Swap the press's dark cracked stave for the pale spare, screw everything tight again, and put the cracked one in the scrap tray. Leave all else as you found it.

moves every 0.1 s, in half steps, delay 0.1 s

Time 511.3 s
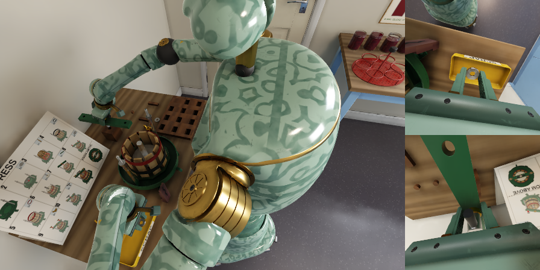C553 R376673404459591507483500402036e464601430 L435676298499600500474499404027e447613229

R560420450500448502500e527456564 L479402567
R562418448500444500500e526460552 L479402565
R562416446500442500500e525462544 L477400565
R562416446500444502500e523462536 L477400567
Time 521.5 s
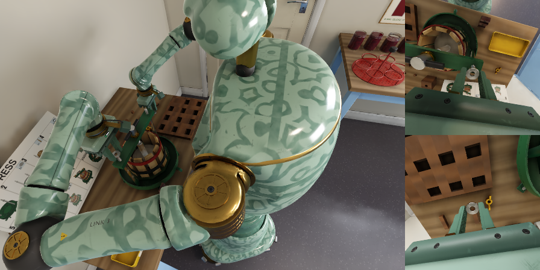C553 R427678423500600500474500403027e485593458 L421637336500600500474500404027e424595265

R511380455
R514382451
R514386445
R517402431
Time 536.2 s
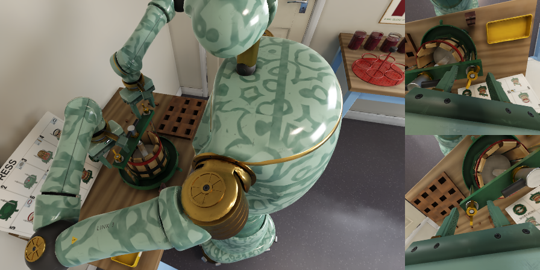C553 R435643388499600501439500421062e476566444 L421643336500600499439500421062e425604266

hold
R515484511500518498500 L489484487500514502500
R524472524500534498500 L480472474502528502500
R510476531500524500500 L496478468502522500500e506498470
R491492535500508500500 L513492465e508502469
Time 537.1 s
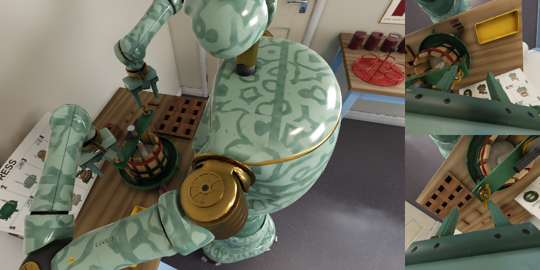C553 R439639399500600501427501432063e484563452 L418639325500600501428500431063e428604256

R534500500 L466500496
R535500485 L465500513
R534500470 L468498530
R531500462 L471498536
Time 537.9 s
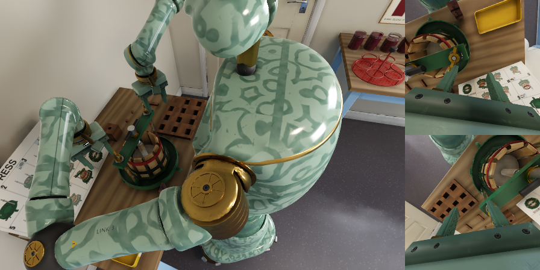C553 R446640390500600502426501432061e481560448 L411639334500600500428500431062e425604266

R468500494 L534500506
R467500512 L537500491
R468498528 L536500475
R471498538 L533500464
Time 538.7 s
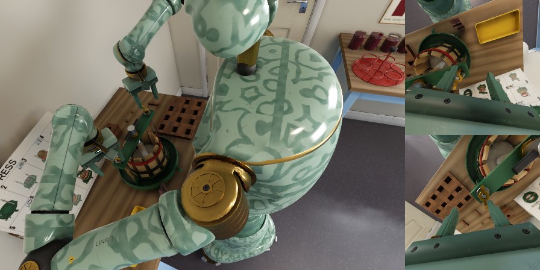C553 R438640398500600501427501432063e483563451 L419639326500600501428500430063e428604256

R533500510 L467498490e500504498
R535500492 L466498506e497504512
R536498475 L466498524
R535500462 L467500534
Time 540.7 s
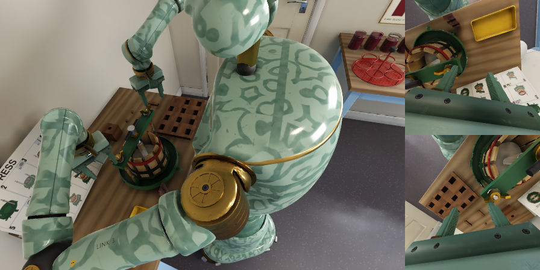C553 R444640398499600501426500432062e486562453 L412640326500600500428500431062e428604258

R527500462 L475500536
R508500467e483502485 L494498532e492506533
R490498469 L512498529
R478498472 L524500526
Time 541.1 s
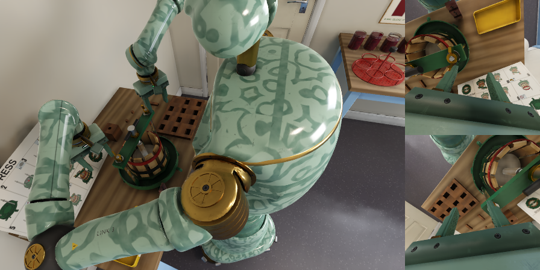C553 R447640391500600502426501432061e482561449 L410640333500600500428500430061e426605265

R471498482 L529500518
R470500496 L532500502
R467500518 L537500485
R465500534 L540500469
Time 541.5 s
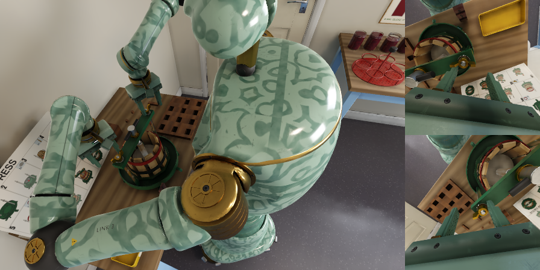C553 R440641390501600501427501432062e479562447 L416640334499600500428500430062e426604264

R473498538 L531500464
R489498535 L513500465
R510500531 L492500469e510506475
R522500528 L480500472e509508481
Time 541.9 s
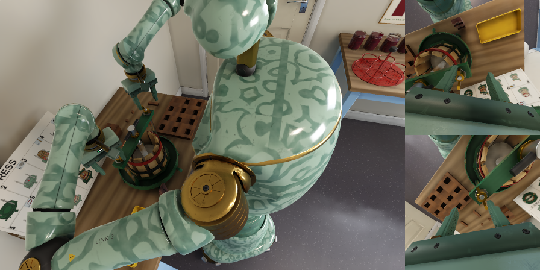C553 R438640397500600501427501432063e482564451 L419640327500600501428500430063e428604257

R529500518500500500500 L473500480e505504488
R532500504 L469498492e500502500
R537500485 L463498513e492500522
R538500469 L462500529e489502537
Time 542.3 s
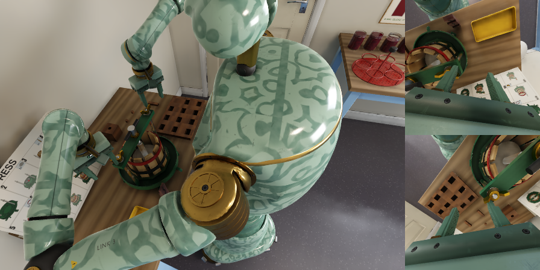C553 R444641398500600501426500432063e486563454 L413640326501600500428501431063e428605257

R531500464 L471500534e489504539
R515500465 L488498533
R496500468 L506498531
R482498471 L520500530
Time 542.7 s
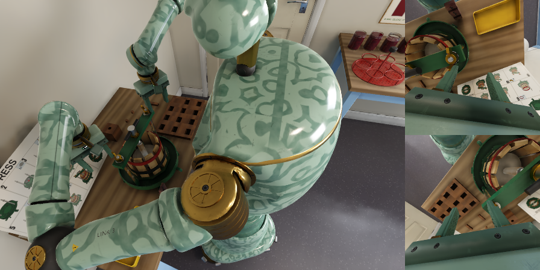C553 R447641391500600501427501432061e483562450 L410640332500600500428500430062e426605265

R476498478 L527500520
R471500490 L531500508
R465500511 L537500491
R464500529 L538500473
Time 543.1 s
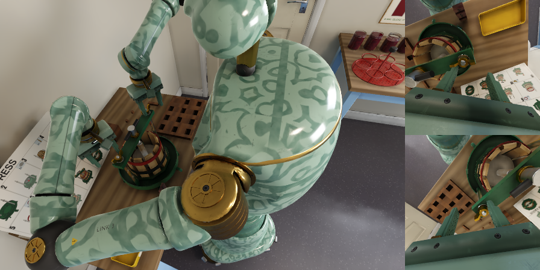C553 R441641389501600501427501432062e479563447 L416640334499600500428500430062e425604265

R471498536 L533500466
R484498533 L520500467e510504469
R494500530 L508500471e510506477
R504500526 L496498476
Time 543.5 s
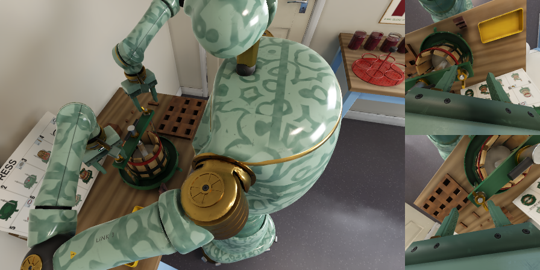C553 R436641395500600499427500431065e481564449 L421640329500600501429501430065e427605259

hold
hold
R505500514504502498507 L491498487
L491498487496502502507
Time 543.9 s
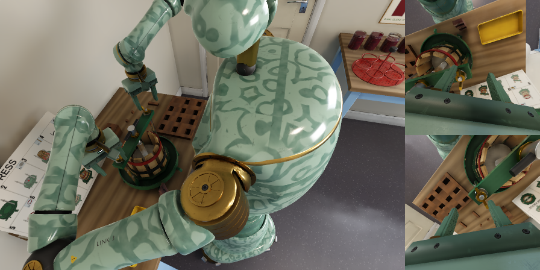C553 R437641396500600499428499431065e482565450 L421640328501600502429502430066e428605258

hold
L491498487496502504500
hold
hold
R507500517 L489498483
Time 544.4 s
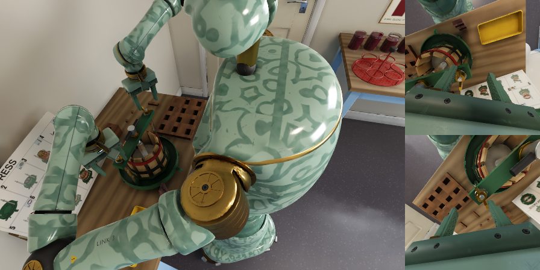C553 R437641396500600498428499431066e482565450 L421640328501600502429502430066e428605258

R509500521 L487498479
R510500523506504498500
R510500523
hold
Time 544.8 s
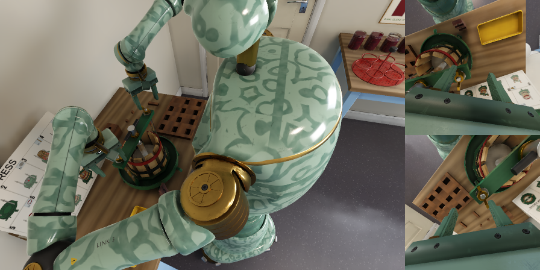C553 R437641396500600498428498431067e482565451 L420640327501600502429503430067e428605257

hold
R502500504 L496498500
R497498492 L501496512
R497484490 L501482512
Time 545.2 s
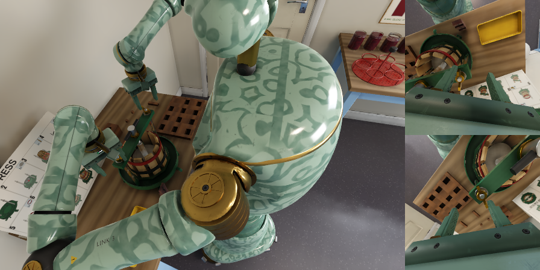C553 R436640396500600501427501432062e481564449 L421640328500600500428500430062e427604259

R500470496500498500518 L504470506500502500468
R513474509500494500500 L516486499500512500500
R528486524500486500500 L532514494500524500500
R547490544500476500500 L557540490500544500500e513550491
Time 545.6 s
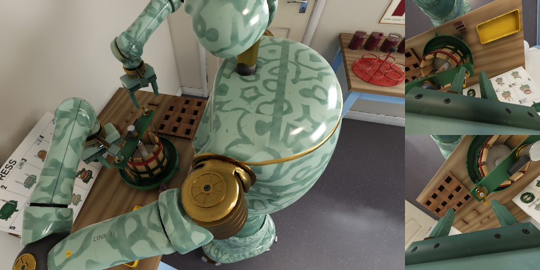C553 R439636397500600501430501428080e484562451 L424638329499600500422499437030e427602259

R564490561500466500500 L581562484498562498500e521572489
R504498498500500500500 L504498498500500500500
L496486502502500504497
hold
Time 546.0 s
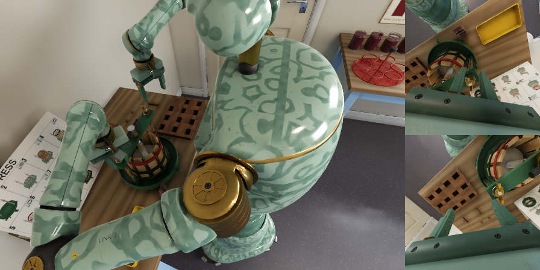C553 R442635400500600501434501425080e487562454 L426638329497600502418498443027e427603258

hold
hold
R506498502 L504494500500500500503
R513498511500492500500 L500486496498500496500
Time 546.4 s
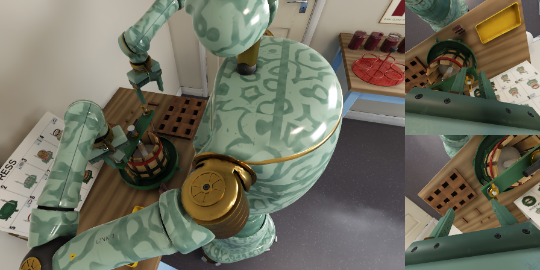C553 R442635401500600500434501425080e488562454 L426638329497600502418498443029e427603258

R528496526500484500500 L502480496496500494500
R554490552500474502500 L521484493496510496500
R575488572500464502500 L541496485498522498500
R585486578500458500500 L566514475500536500500e511522483
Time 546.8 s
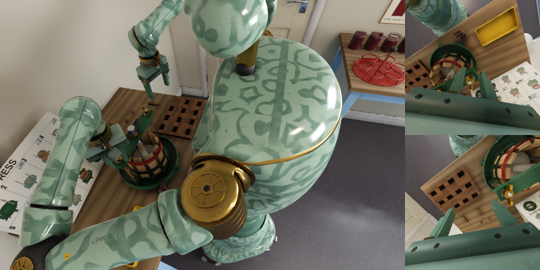C553 R452634411499600500450500414080e501565464 L430635327500600500413500450030e427600257

R581488574500458500500 L582534470500550500500e515542483
R562490557500468500500 L582562478500560500500e521570491
R541494539502480498500 L571586491500564498500e528592502
R521496520502490498500 L554600502500562498500e538600505
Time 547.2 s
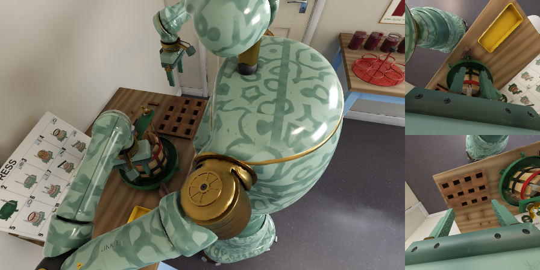C553 R466631424499600500472499404080e521571473 L447648323500600500400500491030e432614255

L536602507500556500500e544594503
R500500500 L520580505500542500500
L508554503500528500500
L502528502500514500500
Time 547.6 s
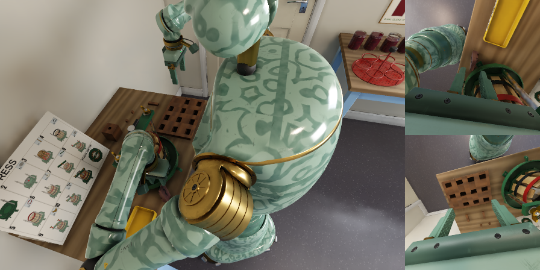C553 R467631425499600500473500404080e522572473 L451666324501600499403501524030e440631256

hold
hold
hold
L498514500502502502500
L498532502
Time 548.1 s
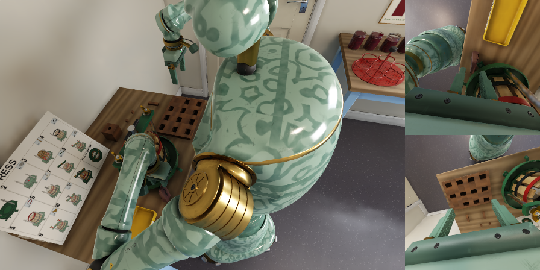C553 R467631425499600500473500404080e522572473 L451667324500600500403500526030e442633255

L498546502e540546495
L500548502502502500500
L500536500
L500518498500500502470
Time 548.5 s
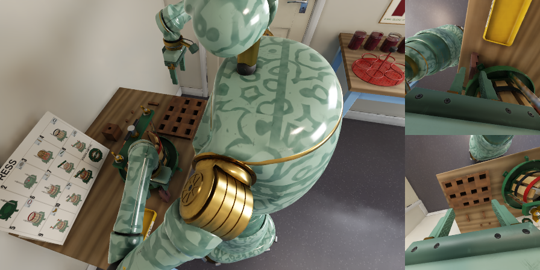C553 R467631425499600500473500404080e522572473 L451677324500600501404500527030e450642254

L500508500
hold
hold
hold
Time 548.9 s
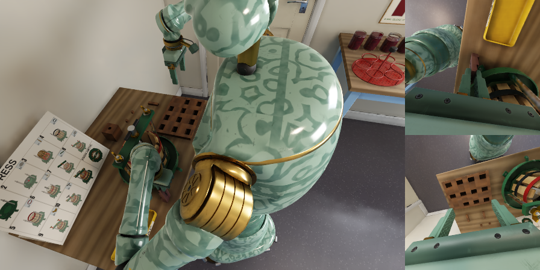C553 R467631425499600500473500404080e522572473 L451678324499600500404499527009e451642254

hold
L500486500
L500468500
L500454498
L500450496
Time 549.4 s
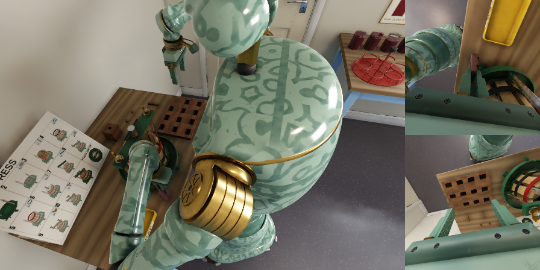C553 R467631425499600500473500404080e522572473 L451673324499600500404499527009e446637255

L491464487506500496500e495484482
L478480474514500495500
L461486453525498492500
L447482434535496491500
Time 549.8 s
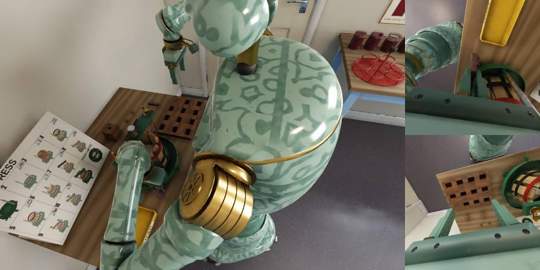C553 R467631425499600500473500404080e522572473 L446667319504599511404501527009e451636245

L437490423541496489500e606500395
L434500421543496491500e606500418
L433512423541496493500e592504445
L439520427537496493500e570512473
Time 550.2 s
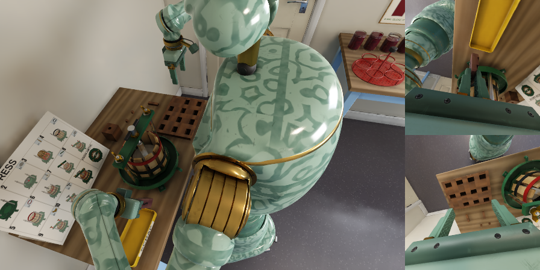C553 R467631425499600500473500404080e522572473 L432666302511590542403501524009e472636226

L454518445529496494500
L471514464518498497500
L485508483508500499500
hold
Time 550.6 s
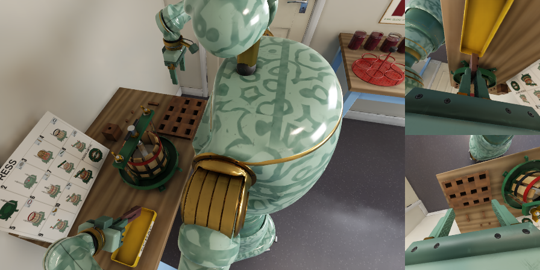C553 R467631425499600500473500404080e522572473 L425669293513582555403500523009e479638225

hold
hold
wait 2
L500500502
hold
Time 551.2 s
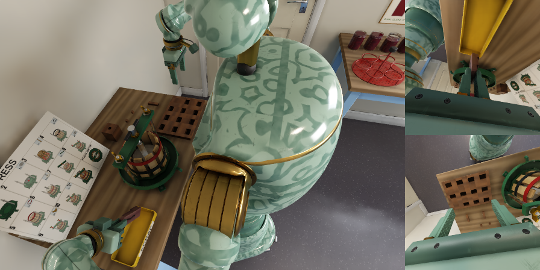C553 R467631425499600500473500404080e522572473 L425670293513582555403500523009e478638225

hold
hold
L506514496502504500500
L511532493502508500500
L508538495500506500500
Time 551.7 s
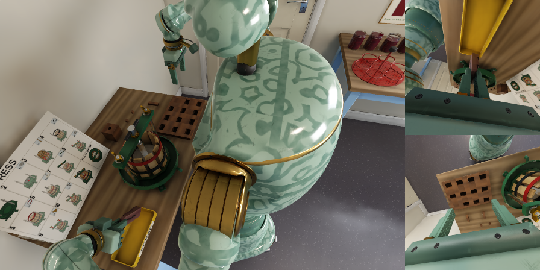C553 R467631425499600500473500404080e522572473 L426672293514582556403500525009e480640226

L504536496
L500528494
L497522488502500500500
L493522479504500498500e510510507
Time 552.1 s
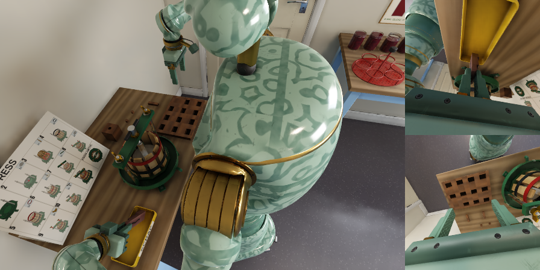C553 R467631425499600500473500404080e522572473 L426679291515582555404500527009e482642227

L492524469504500498500e510510507
L491534461504500498500
L489544459504500498500
L491552461504500498500
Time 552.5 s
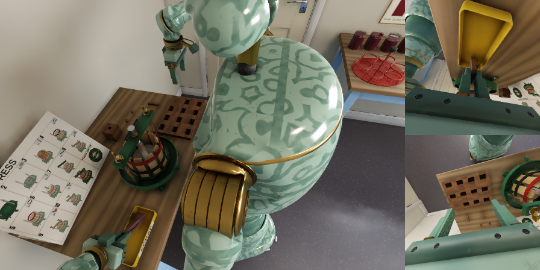C553 R467631425499600500473500404080e522572473 L425684285517578561404500527010e484644229

L492556467502500498500
L494554475502500498500
L495550482502500498500
L497542486500500500500
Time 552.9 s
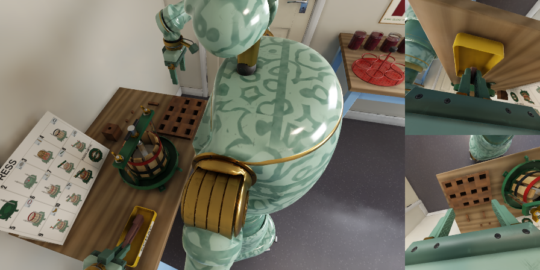C553 R467631425499600500473500404080e522572473 L423695278518574565404500527010e484647232

L499534490500500500520
L500520496e499510514
L500510500
hold
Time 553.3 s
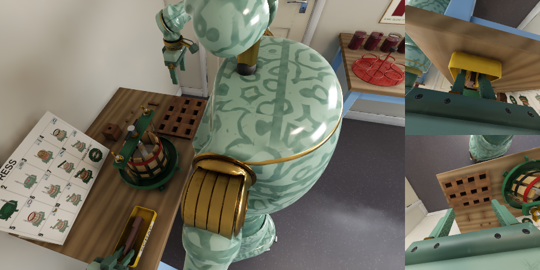C553 R467631425499600500473500404080e522572473 L423701277519572567404500527030e484649235

hold
hold
hold
hold
L497484486
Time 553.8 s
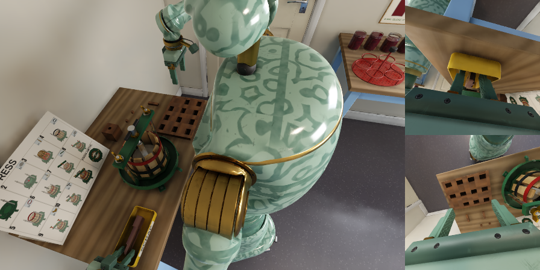C553 R467631425499600500473500404080e522572473 L422701277519573566404500527030e484649235

L494470471
L491460463
L491454463500500500530
L495450480
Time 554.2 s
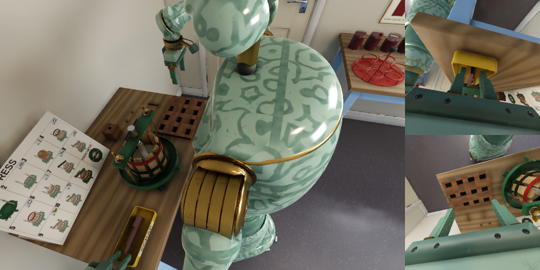C553 R467631425499600500473500404080e522572473 L421695271518573566404500527030e482644229

L500446500
L505424516e500470472
L506396525e497458464
L508384527e491448459
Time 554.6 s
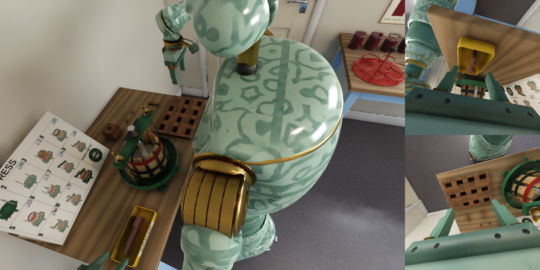C553 R467631425499600500473500404080e522572473 L421680272518573565404500527060e482637222

L508388527e487446463
L509410521e486454475
L505442514
L502472506
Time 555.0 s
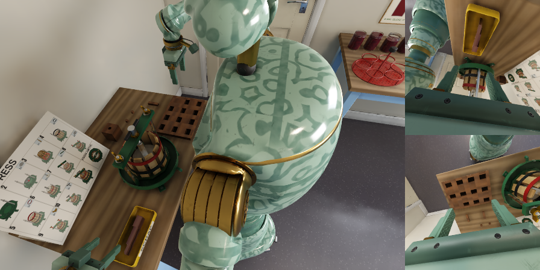C553 R467631425499600500473500404080e522571473 L422658276518574565404500527060e480627216

L502490502
L500498500
hold
hold
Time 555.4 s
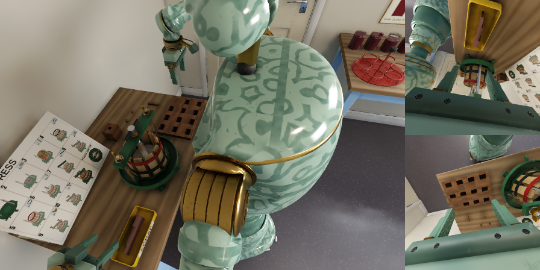C553 R467631425499600500473500404080e522572473 L422656277518573566404500527060e480626216

hold
hold
hold
hold
